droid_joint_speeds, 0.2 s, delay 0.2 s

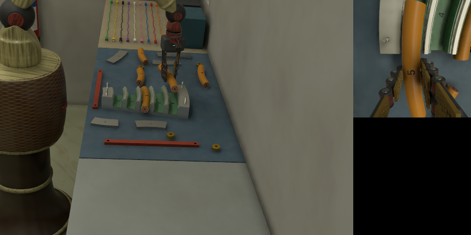R joints -15 24 30 85 1 42 -96, 617 157 88, -1 1 -100, -94 -35 0, 30. Torso joints 274. Base. Camera 641 -1599 935, 1 86 -51, 99 4 10

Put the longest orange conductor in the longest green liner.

[0.01, 0.11, 0.06, -0.04, 0.00, -0.13, -0.02, 0.84, 0.000, 0.000, 0.000, 0.00]
